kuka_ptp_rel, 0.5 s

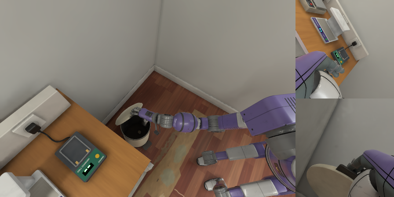R joints 44 13 11 92 -22 -46 46, 595 -416 555, 37 -18 -91, 66 -64 40, 96, tips 15 -12 123, 21 106 124, 4 106 126, -13 107 122. L joints 103 42 -12 112 97 -82 98, 505 98 1087, -17 -97 -16, -92 10 37, 96, tips 15 12 123, 21 -106 124, 4 -106 125, -13 -107 122. Torso joints 206. Camera 630 -79 1457, -12 -46 -88, -98 17 4

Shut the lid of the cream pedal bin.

R: PTP_REL {A1 -10.79, A2 -0.16, A3 -7.24, A4 -0.36, A5 -8.56, A6 9.40, A7 12.60}
R: SET_index({index_x -0.1, index_y -1.1, index_z 0.4})
L: PTP_REL {A1 0.13, A2 -0.03, A3 -0.05, A4 -0.02, A5 -0.01, A6 -0.03, A7 0.07}
